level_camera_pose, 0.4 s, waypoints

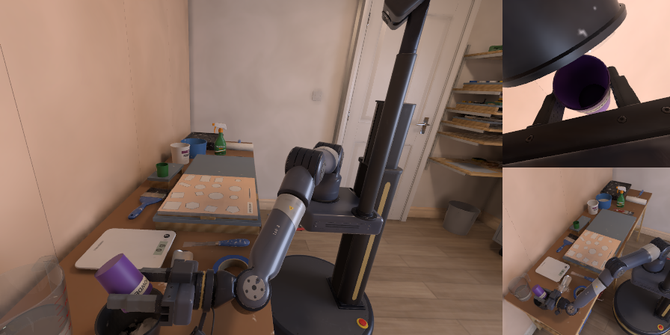R -197 345 306, -99 -11 -12, 13 -14 -98, 54. Base. Camera 484, 2 34 94, 100 -7 0
R451586326401489488513486402054 B500500500

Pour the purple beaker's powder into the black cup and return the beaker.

R449587328400501496504464407049
